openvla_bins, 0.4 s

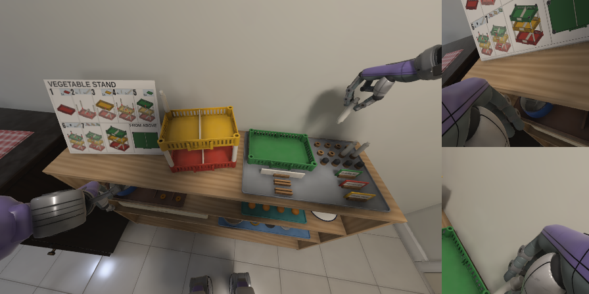R 395 -128 441, -1 60 80, -35 -75 56, 9, tips 15 34 124, 24 59 125, 6 58 125, -10 43 56. L -364 181 484, 0 65 76, 70 55 -46, 26, tips 15 -26 124, 24 -67 125, 6 -67 126, -10 -40 66. Base. Head -4 50. Camera 529, 0 -64 -76

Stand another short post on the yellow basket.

56 135 118 137 128 133 0 128 128 128 128 128 128 128 128 128 128 128 128 128 128 128 128 128 128 69 128 128 128 128 128 128 128 128 128 128 128 128 128 128 128 128 128
